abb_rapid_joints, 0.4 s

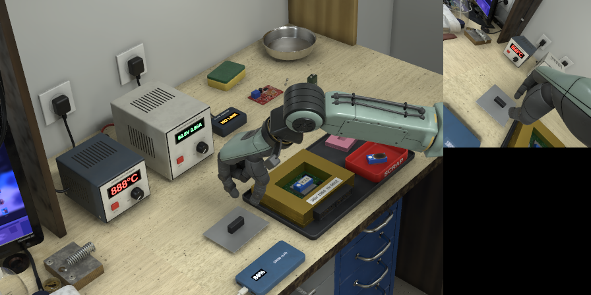R joints -62 15 91 -20 -75 33, 404 499 84, 0 0 -100, 88 48 0, 13, tips 20 34 148, 21 79 150, 8 53 89, -14 49 80. Torso joints 704. Camera -588 1013 1027, 73 -35 -59, -48 -88 -7
MoveAbsJ [-61.9,14.9,91.4,-19.9,-75.0,32.8], vmax, fine, tool0;
g_MoveTo 12.8;
Set_thumb [19.6,33.9,148.2];
Set_index [20.9,78.9,150.0];
Set_middle [8.0,52.7,89.1];
Set_ring [-13.7,48.5,79.9];
Set_torso [703.5];

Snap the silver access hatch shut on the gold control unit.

MoveAbsJ [-66.8,20.5,80.3,-29.6,-78.2,54.0], vmax, fine, tool0;
g_MoveTo 13.1;
Set_thumb [19.6,33.6,148.2];
Set_index [20.8,79.1,150.0];
Set_middle [7.9,53.0,88.4];
Set_ring [-13.7,48.5,80.0];
